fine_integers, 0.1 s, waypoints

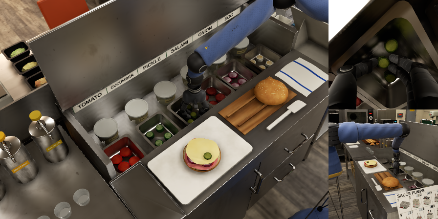R 871 -44 25, 2 1 -100, 86 51 2, 28, tips 0 -26 176, 15 25 178, -15 25 178. Base. Camera 341 898 1369, 39 -51 -77, -84 -53 -7
87117,-4426,2489,15490,27127,277,2844,0,-2619,17631,1517,2461,17785,-1517,2490,17827,0,0,0

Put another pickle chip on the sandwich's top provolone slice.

87192,-4389,2474,15420,27203,297,2628,0,-2516,17625,1517,2476,17793,-1517,2290,17822,-47,-74,-2
